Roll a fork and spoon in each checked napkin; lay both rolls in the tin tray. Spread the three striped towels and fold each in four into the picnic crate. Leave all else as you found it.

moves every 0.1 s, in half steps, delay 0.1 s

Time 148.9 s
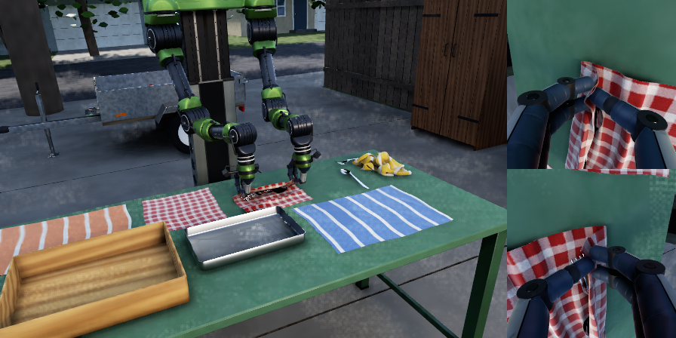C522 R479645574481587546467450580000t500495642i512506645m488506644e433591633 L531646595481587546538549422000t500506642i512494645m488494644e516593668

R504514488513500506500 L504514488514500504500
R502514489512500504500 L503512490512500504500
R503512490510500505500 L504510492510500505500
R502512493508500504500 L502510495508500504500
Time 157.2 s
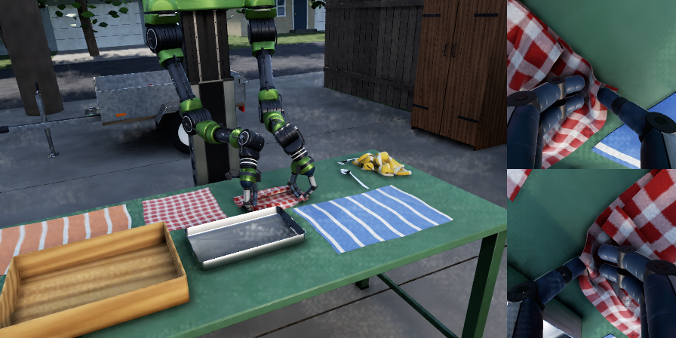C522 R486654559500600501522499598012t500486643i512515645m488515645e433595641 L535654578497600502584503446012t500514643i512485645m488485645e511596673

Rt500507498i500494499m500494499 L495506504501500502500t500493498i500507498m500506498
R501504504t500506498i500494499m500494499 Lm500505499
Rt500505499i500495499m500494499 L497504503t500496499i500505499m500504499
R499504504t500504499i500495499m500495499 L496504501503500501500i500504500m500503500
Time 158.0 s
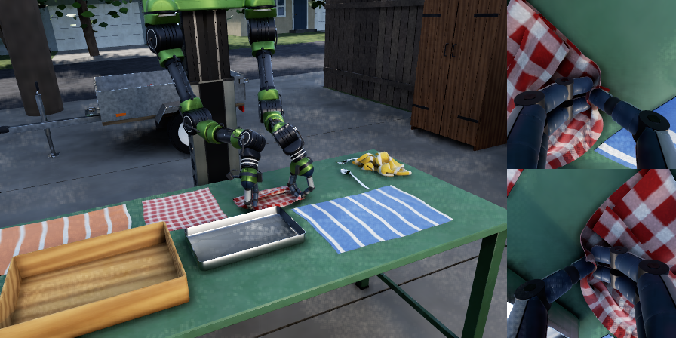C522 R487654560501600502522498598000t500495641i512508643m488507644e433595641 L534655578496600503584505446000t500506641i512493643m488493643e511596672

R501504504502500499500t500505498i500496499m500495499 L496504501501500502500m500503500
Lt500495498i500504499m500504499
R501504504503500501500i500496499 L496504501501500502500
R501504504503500501500 L494506502i500504499m500504499
R504504505i500496499 L494506502501500502500
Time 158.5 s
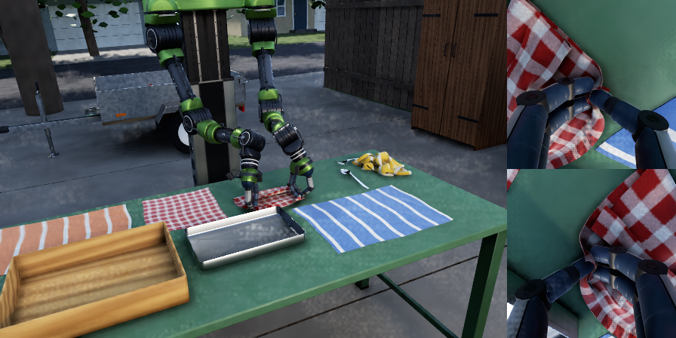C522 R487654560501600503522497597000t500494642i512507644m488507644e434595640 L533655578495600503584506446000t500506641i512494644m488494643e511596672

hold
Rt500506498 Li500504499
Ri500496499
hold
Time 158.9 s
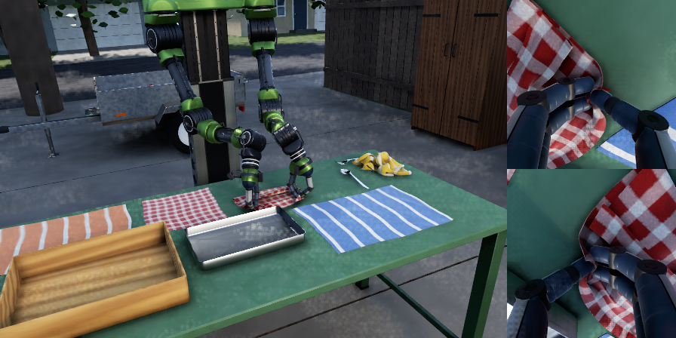C522 R488654560501600504522496597000t500494642i512507644m488507644e434594640 L533654578495600503584506446000t500506641i512494644m488494644e511596672

Ri500495498m500495498
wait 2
R499500504497498499500 L497500503499500498500
R498494505496496499500 L495494504497502497500
R496484508489494498500 L494484508491506493500
R494472508484490497500m500494498 L493472511483510489500t500494498
R494464513479488495500 L493464515478512486500i500505498
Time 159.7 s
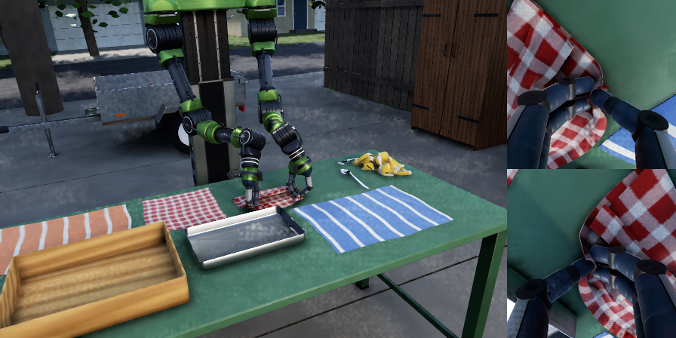C522 R487653560501600500520499598000t500495642i512507644m488507644e433596642 L533654579497600501583503444000t500506642i512494644m488494644e510597673

R495462515476488492500t500506497 L491462518474512486500m500505498
R491466518474488488500t500507497 L492466520472512487500
R492470520472488487500 L491470522469512490500
R489474523471488485500 L492474524467514490500t500494497
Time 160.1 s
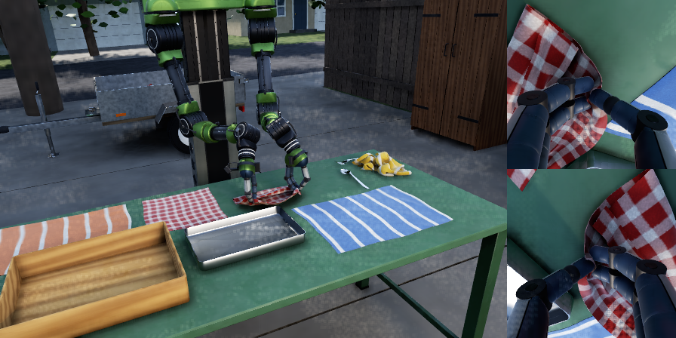C522 R487647562507599487513512598000t500495642i512507644m488507644e427600649 L532648581505599486578488439000t500506642i512494644m488494644e508601684

R488476526469488483500 L490476527465514491500
R487480528470486481500 L488480527466514493500
R487484528470486481500 L488484527466512493500
R487488528472486480500 L488488527468512492500
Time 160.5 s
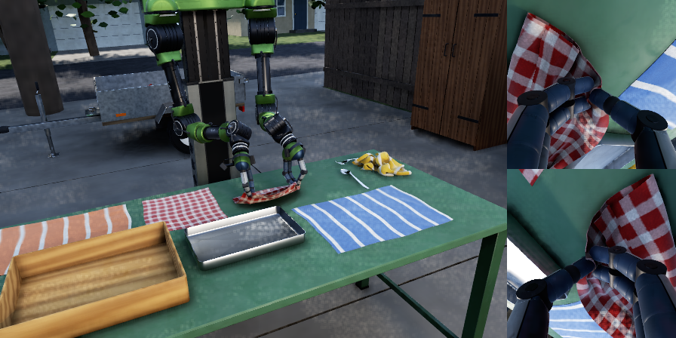C522 R485643566517594471508528596000t500495642i512507644m488507645e418604659 L530644584507594467573472437000t500506642i512494644m488494644e507605698

R486490526472486480500 L491490529468514492500
R486494526472486480500 L491492529466514495500
R486494526472486480500 L492494531466514495500
R485498529474486480500 L490498531465514497500
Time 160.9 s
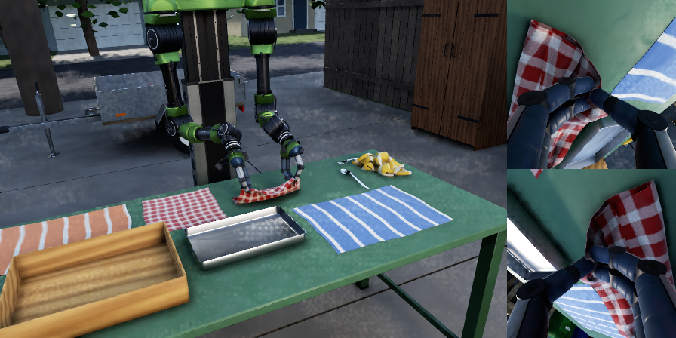C522 R483642570530586459505542591000t500495642i512507644m488507645e408607670 L529642588508586449567458439000t500506642i512494644m488494644e506607712

R483500531473486478500 L489500534467514497500
R482504534475486477500 L489506536467516497500
R482508534476484479500 L489508536468516499500
R487510528481486481500 L490510531474514499500
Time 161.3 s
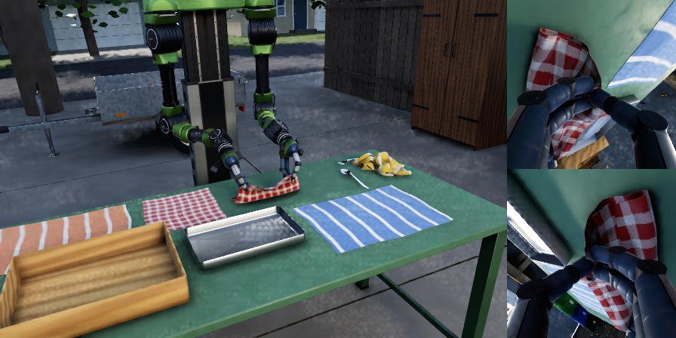C522 R481642574543575449504555584000t500495642i512507644m488507645e399607679 L527642593505575434561445443000t500506642i512494644m488494644e504607725

R491510522485490488500 L492508524481510500500
R495506515493494492500 L494506513489506500500
hold
L499500503
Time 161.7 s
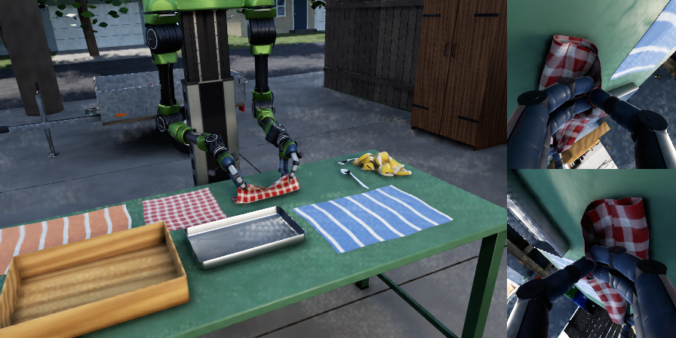C522 R480643578551567447503561579000t500495642i512507644m488507645e394606685 L526643597501567426558439445000t500506642i512494644m488494644e503606732

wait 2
L499498503
Rt500505498i500496499m500495498
Rt500498500i500501500m500501500
Rt500491503i500507502m500507502
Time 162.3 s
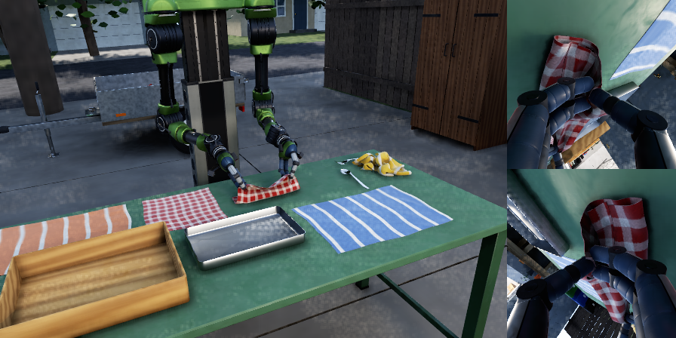C522 R480643578552567447503561579000t500495642i512507645m488507645e394606685 L526643597501567426558439445000t500506642i512494644m488494644e503606732

Rt500489503i500509502m500509502
Rt500490503i500508502
Rt500495501
hold
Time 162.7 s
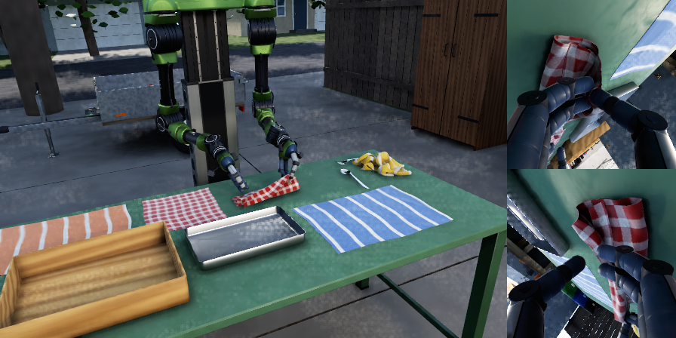C522 R480643578552567447503561579014t500484645i512515646m488515646e394606685 L526643597501567426558439445000t500506642i512494644m488494644e503606732

hold
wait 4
R497496503m500501500
R491494505501502502500t500498500i500502500m500502500
R484490508504504505500
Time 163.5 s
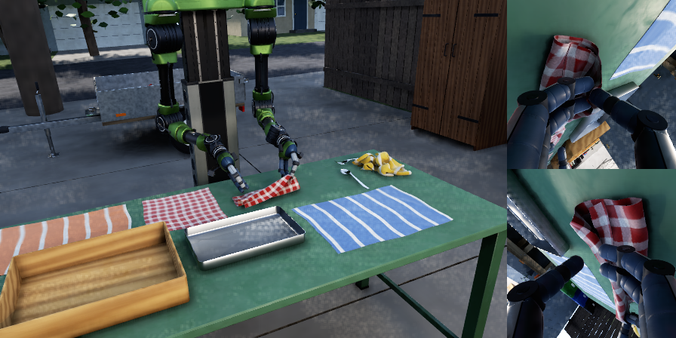C522 R480643578552567447503561579016t500483646i512516647m488516647e394606685 L526643597501567426558439445000t500506642i512494644m488494644e503606732

R481486511507504508500t500497500i500503500m500503500
R481482511508504510500i500502500m500502500
R484480510511502513500t500498500i500502500m500502500
R494476506512498517500
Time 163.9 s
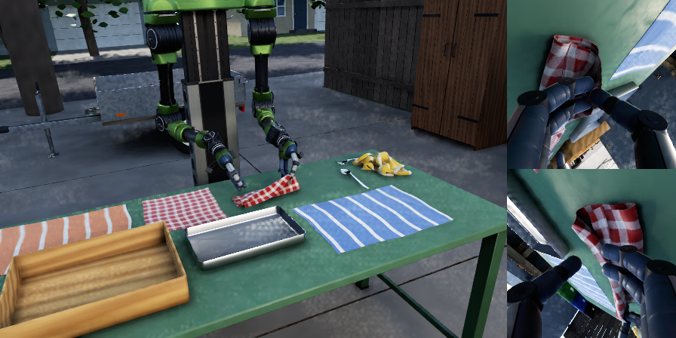C522 R477641579548570448503558581022t500480646i512519647m488519647e393606686 L526643597501567426558439445000t500506642i512494644m488494644e503606732

R503474501514494523500t500498500i500502500m500502500
R514472497518490526500
R523472494521486529500t500498500i500502500m500502500
R532470493526484531500m500502500
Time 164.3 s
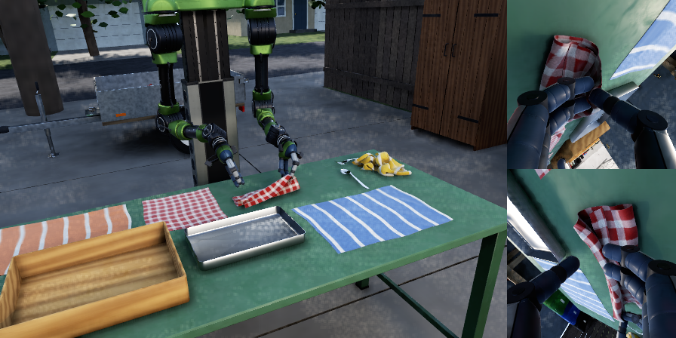C522 R476638579541579454495552585025t500478646i512521647m488520647e395606684 L526643597501567426558439445000t500506642i512494644m488494644e503606732

R536470494528482532500t500498500i500502500m500502500
R538472493531482534500
R540476492533482533500t500498500i500502500m500502500
R542480492534484530500
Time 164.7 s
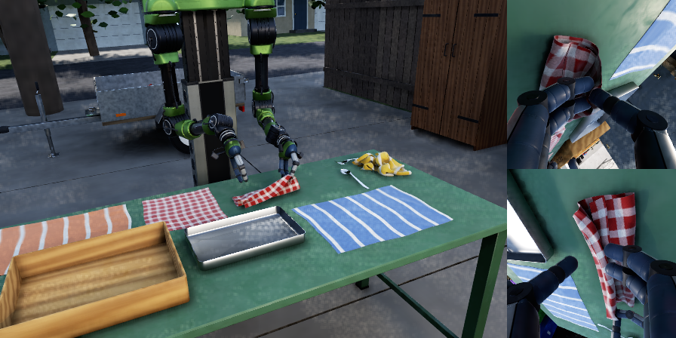C522 R482634578529591471479536591029t500476646i512522647m488522647e405607673 L526643597501567426558439445000t500506642i512494644m488494644e503606732

R542486494535486528500t500498500i500502500m500502500
R540490494535490526500
R540494494534492524500t500498500i500502500m500502500
R540498494534494524500
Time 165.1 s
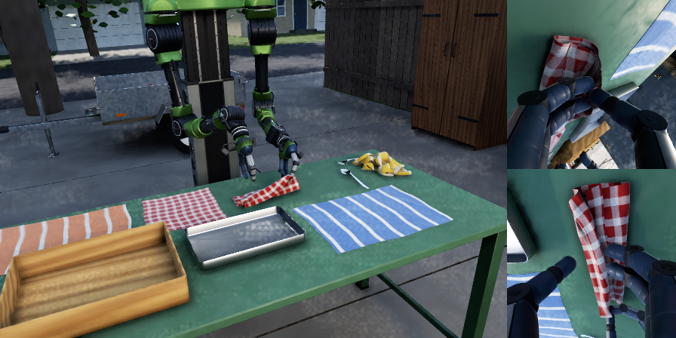C522 R488632577515599491467513594033t500474646i512524647m488524647e418604659 L526643597501567426558439445000t500506642i512494644m488494644e503606733

R543500495533494522500t500498500i500502500m500502500
R543502495535494522500
R545502497535494522500t500498500i500502500m500502500
R547506496535496522500
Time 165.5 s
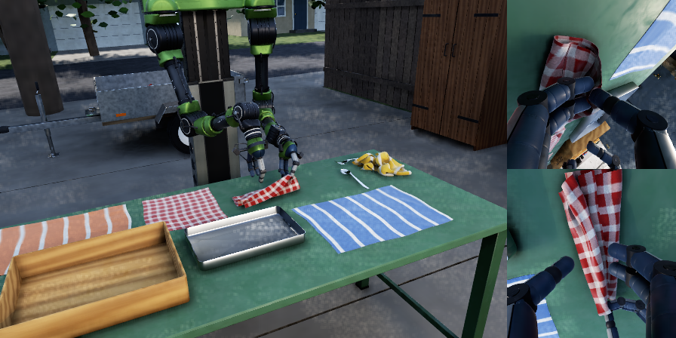C522 R495632577501599511463490593037t500472646i512526647m488526647e430598647 L526643597501567426558439445000t500506642i512494644m488494644e503606733

R550508497535496522500i500502500m500502500
R548510498534498520500t500499500
R544512497534498518500
R534510499526500514500
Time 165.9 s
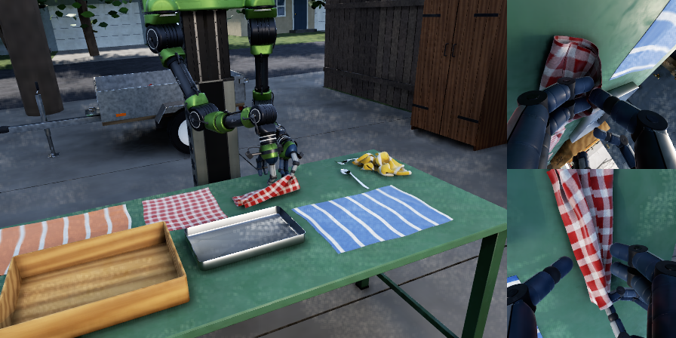C522 R503633576488594531464467587040t500471646i512528647m488528647e443588635 L526643597501567426558439445000t500506642i512494644m488494644e503605733

R523506500518500509500
hold
R505500502
hold
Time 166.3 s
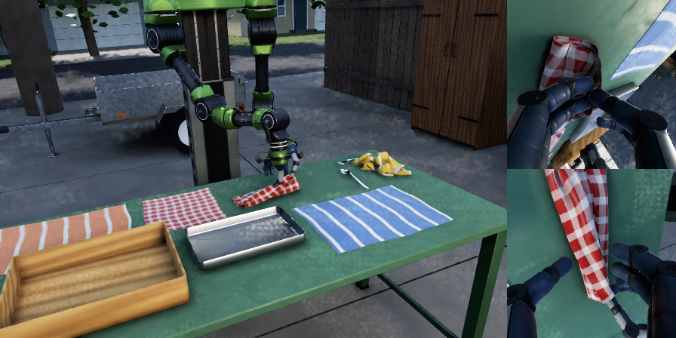C522 R508635576482588543466453582041t500470646i512528647m488528647e450579628 L526643597501567426558439445000t500506642i512494644m488494644e503605733

R498500501500500500500
hold
hold
hold
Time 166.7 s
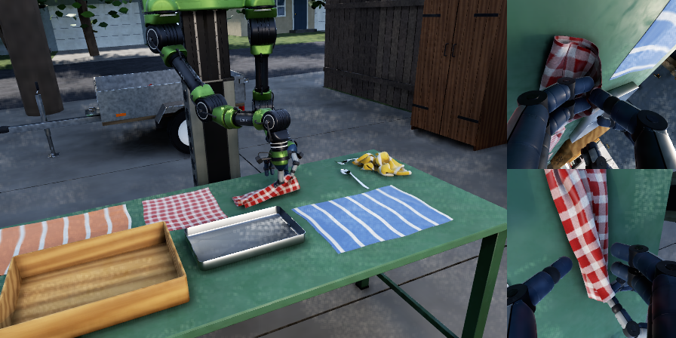C522 R508635576482588543466453582041t500470646i512528647m488529647e451578628 L526643597501567426558439445000t500506642i512494644m488494644e503605733

R497498503t500497500i500503500m500503500
R494498506
R493502509t500493500i500507500m500507500
R491504510t500497500i500503500m500503500
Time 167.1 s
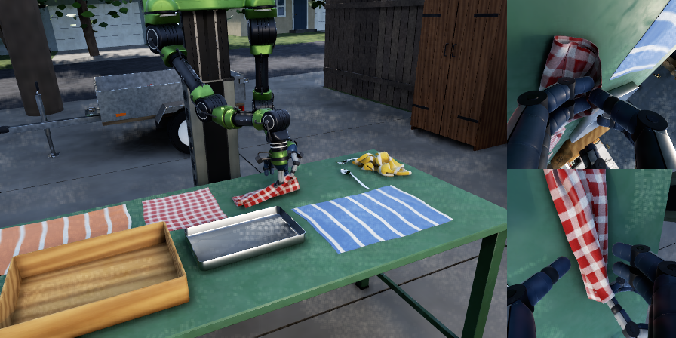C522 R508635577482588544467453582046t500468646i512531647m488531647e451579628 L526643597501567426558439445000t500506642i512494644m488494644e503605733

R491508510t500493500i500507500m500507500
R491510510t500497500i500503500m500503500
R492512507t500493500i500507500m500507500
R492514507t500497500i500504500m500503500
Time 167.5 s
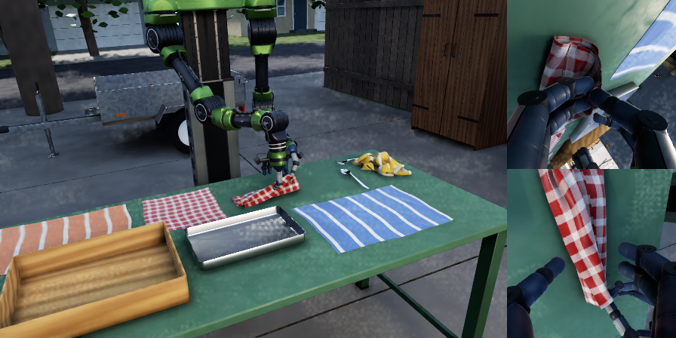C522 R506637578482588544467453582058t500462646i512536647m488537647e449580629 L526643597501567426558439445000t500506642i512494644m488494644e503605733

R492514507t500495500i500506500m500506500
R492516507
R494518506
R494522506
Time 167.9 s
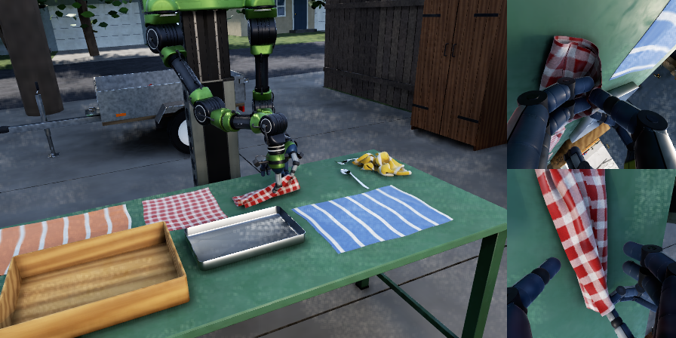C522 R505639579482588544466453582068t500457646i512542647m488542647e448582630 L526643597501567426558439445000t500506642i512494644m488494644e503605733

R496528506
R496534506
R496538506
R496536506
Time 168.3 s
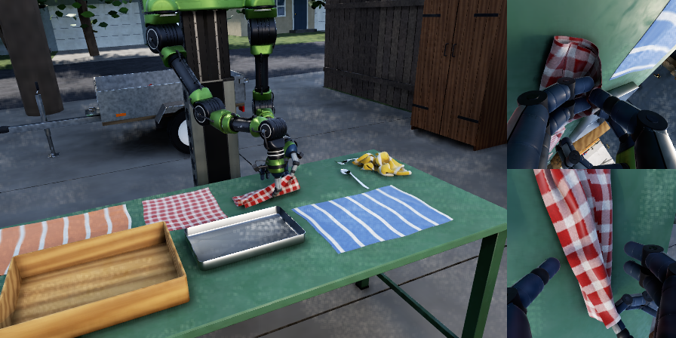C522 R505644580482588544467453582069t500456646i512543647m488543647e448582631 L526643597501567426558439445000t500506642i512494644m488494644e503605733

R496526506
R494514508
R491506516
R488502526
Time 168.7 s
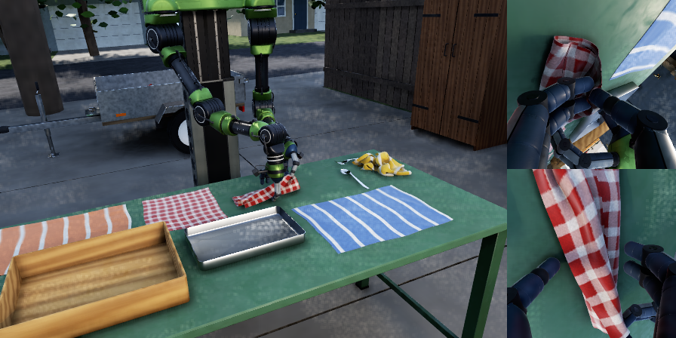C522 R505649580482588544467453582069t500457646i512543647m488543647e447583631 L526643597501567426558439445000t500506642i512494644m488494644e503605733

R486500532
R484500533
R487500528
R489498523t500499500
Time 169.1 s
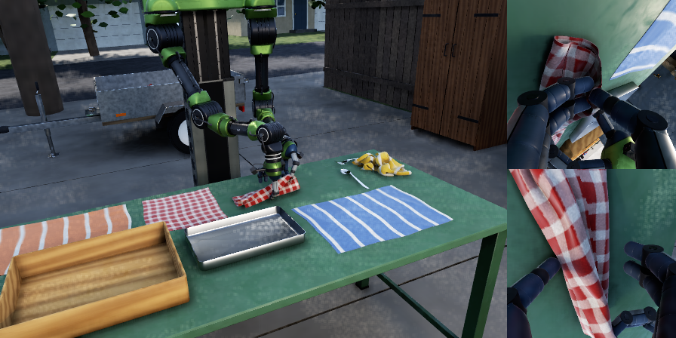C522 R503649585482588543466453582069t500457646i512543647m488543647e445587635 L526643597501567426558439445000t500506642i512494644m488494644e503605733

R493494515
R494488513
R494480508
R496474508
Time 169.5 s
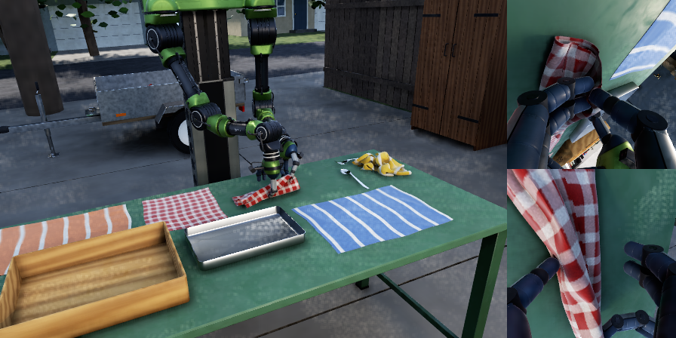C522 R501648587482588543467453582070t500456646i512543647m488543647e443589637 L526643597501567426558439445000t500506642i512494644m488494644e503606733

R498472505
R499474504
R499482503
hold
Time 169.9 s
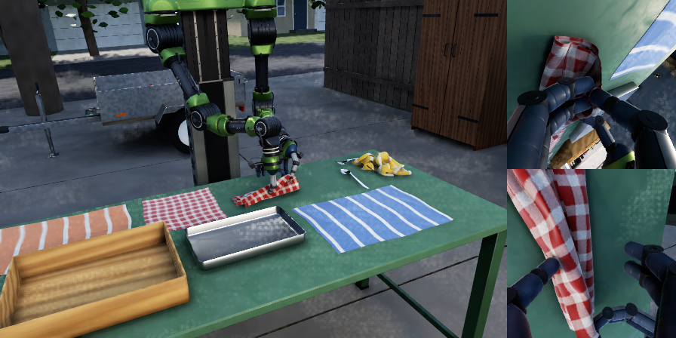C522 R501644588482588543466453582070t500456646i512543647m488543647e442590638 L526643597501567426558439445000t500506642i512494644m488494644e503605733

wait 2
R498498501
hold
R500496500
R504490492t500505500i500497500m500497500
R509482482t500503500
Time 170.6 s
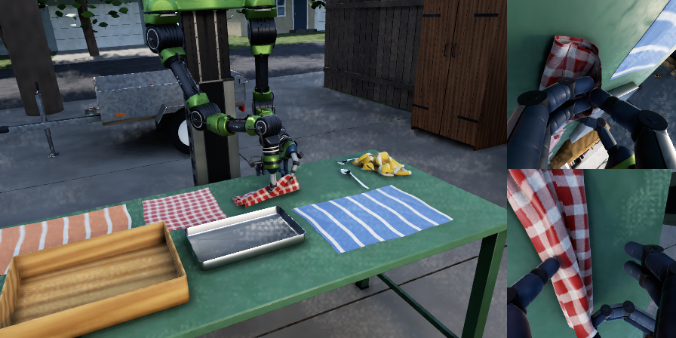C522 R501643588482588544467453582070t500456646i512543647m488543647e443589638 L526643597501567426558439445000t500506642i512494644m488494644e503605733

R513478476t500504500m500497500
R517480477t500501500i500498500m500498500
R521488480t500505499i500497499m500497499 L499496498
R526494484t500501500m500498500 L501494496
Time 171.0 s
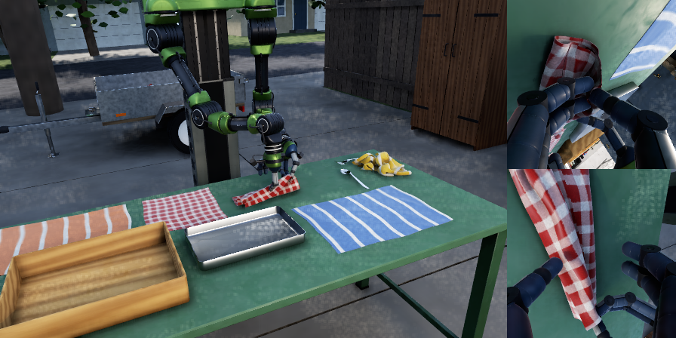C522 R503640585482588544467453582063t500460646i512540647m488540647e445587635 L526643597501567426558439445000t500506642i512494644m488494644e503605733

R532498489t500505500i500497500m500496500 L503490490
R537500491t500501500i500499500m500499500 L505488485
R537502496t500499500 L505488483
R534502499t500498500 L505488485
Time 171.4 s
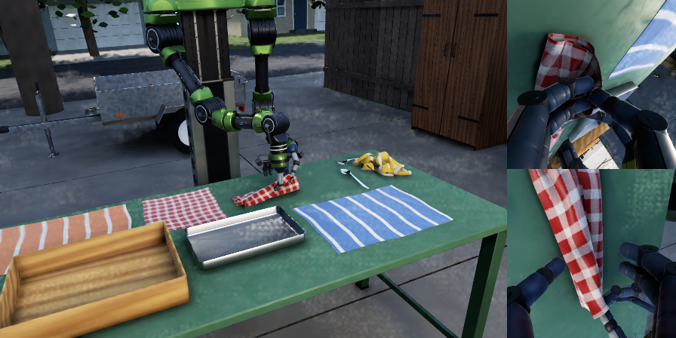C522 R508640582482588544467453582057t500463646i512537646m488537647e450582632 L526642595501567426558439445000t500506642i512494644m488494644e503606731

R522506501t500499500 L503492490
R511510500
R503520501
R500530500
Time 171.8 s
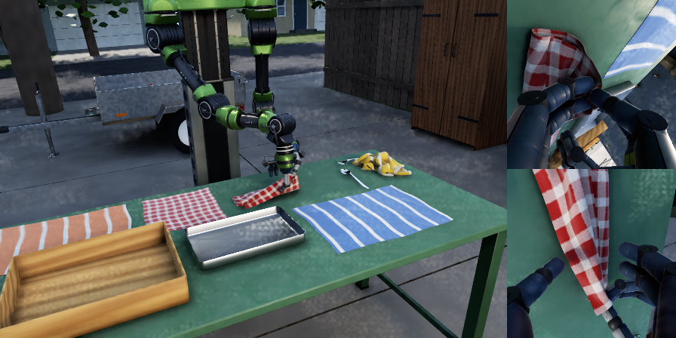C522 R513641582482588544467453582058t500462645i512537646m488537646e453578630 L527641593500567426558439445000t500506642i512494644m488494644e503606729

R498540501 L498498501
R498544501
R497534503
hold
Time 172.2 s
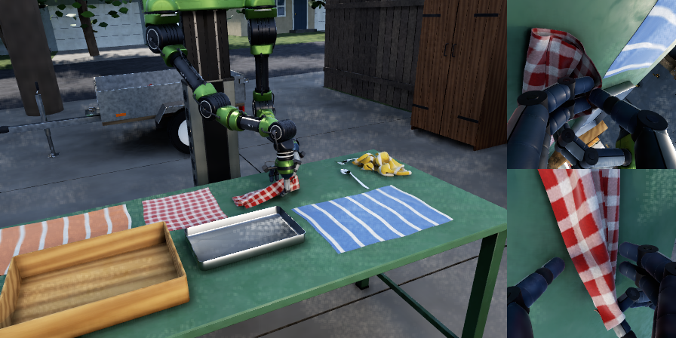C522 R513647582482588544467453581058t500462645i512537646m488537646e454577629 L527641593501567426558439445000t500506642i512494644m488494644e503606729

hold
hold
hold
R495498510
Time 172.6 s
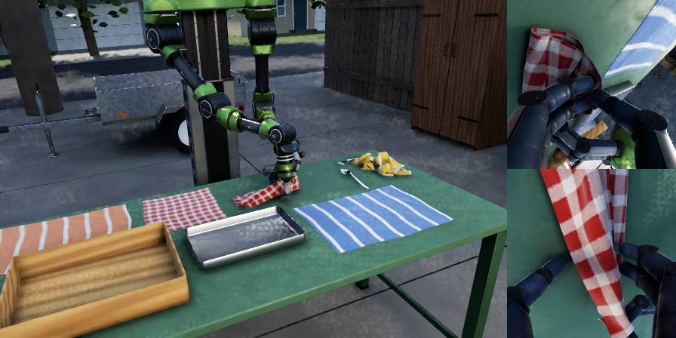C522 R513649582482588544467453582058t500462645i512537646m488537646e454577629 L527641593501567426558439445000t500506642i512494644m488494644e503606729

R490498520
R487498528
R485498531
R488498526
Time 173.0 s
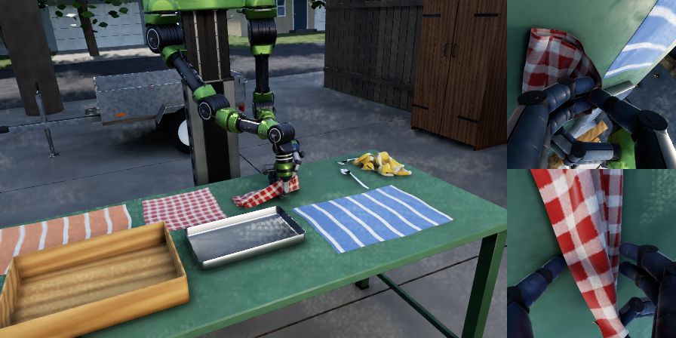C522 R512649584482588543467453582058t500462645i512537646m488537646e452580632 L527641593500567426558439445000t500506642i512494644m488494644e503606729

R491500522
R493498515
R493496511
R494488508
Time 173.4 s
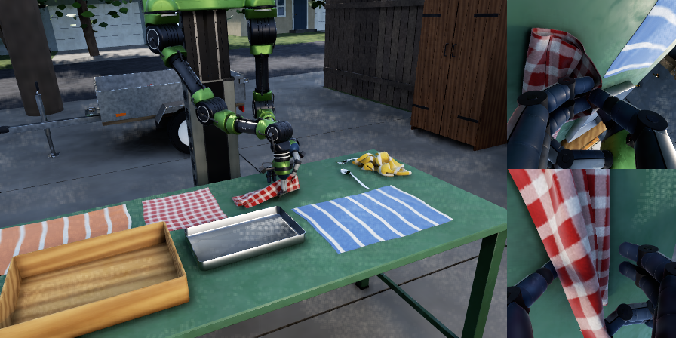C522 R511649588482588543466453582058t500462645i512537646m488537646e450584635 L527641593501567426558439445000t500506642i512494644m488494644e503606729

R498482505
R498478505
R497476503
R497482503
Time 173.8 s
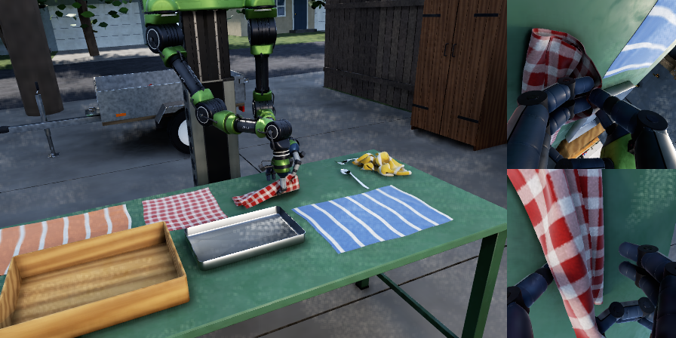C522 R511647589482588543466453582058t500462645i512537646m488537646e449585636 L527641593501567426558439445000t500506642i512494644m488494644e503606729

hold
hold
hold
R497490503t500501500
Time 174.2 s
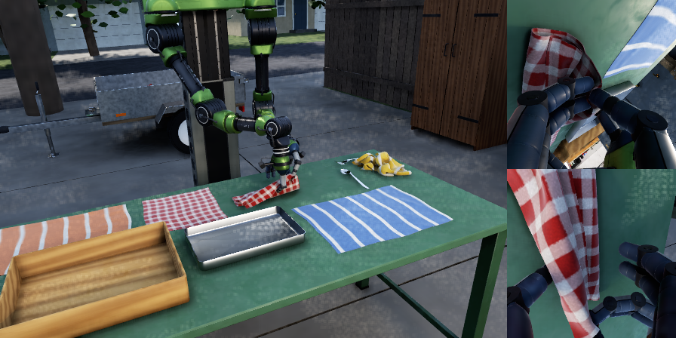C522 R510645589482588543466453582058t500462645i512537646m488537646e449585636 L527641593501567426558439445000t500506642i512494644m488494644e503606729

R494484506t500504500i500497500m500497500
R492480507t500503500
R492480507t500504500i500497500m500497500
R493486505t500502500i500497500m500497500
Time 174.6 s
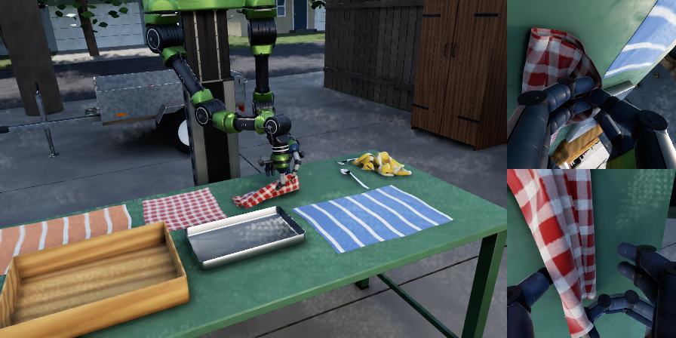C522 R510643590482588543466453582053t500465645i512535646m488535646e448585636 L527641593501567426558439445000t500506642i512494644m488494644e503606729

R492490501t500503500
R489496498t500508498i500494499m500494499
R485496493t500504500i500495500m500495500
R482498491i500498500m500498500
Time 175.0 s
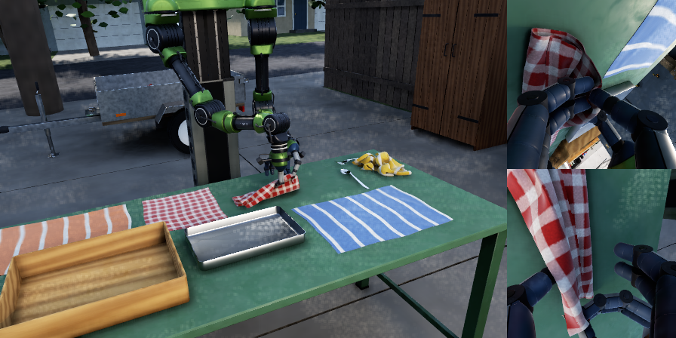C522 R508642590482588543466453582043t500470645i512531646m488531646e447586637 L527641593500567426558439445000t500506642i512494644m488494644e503606729

R481498488t500504500i500496500m500496500
R479500488t500501500i500499500m500499500
R476500487t500505499i500496500m500496500
R476502487t500501500
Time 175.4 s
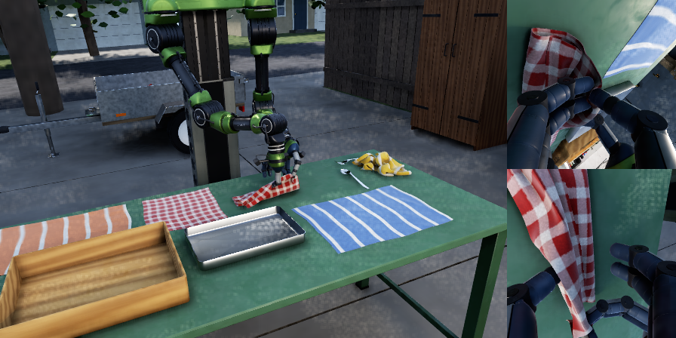C522 R506641588482588543466453582038t500473645i512528646m488528646e446587636 L527641593501567426558439445000t500506642i512494644m488494644e503606729

R476502487t500502500i500498500m500498500
R476502487t500506499i500495499m500495499
R474500488t500499500i500500501m500500501
R472500487t500503500i500497500m500497500
